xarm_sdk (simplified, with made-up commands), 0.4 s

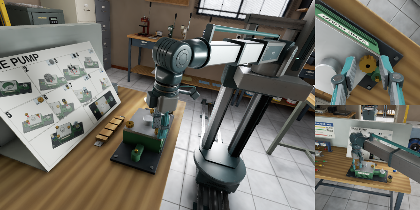R 703 -451 98, 0 -1 -100, 81 59 -1, 36. Base. Camera 1087 -390 411, -85 -17 -51, -26 96 12
arm.set_servo_cartesian([702.7, -451.4, 98.0, -179.6, 0.1, 126.1])
arm.set_gripper_position(317)
base.move(0.0, 0.0, 0.0)

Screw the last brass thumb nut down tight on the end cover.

arm.set_servo_cartesian([702.7, -451.4, 97.8, -179.6, 0.1, 128.1])
arm.set_gripper_position(0)
base.move(0.2, 0.0, 0.0)
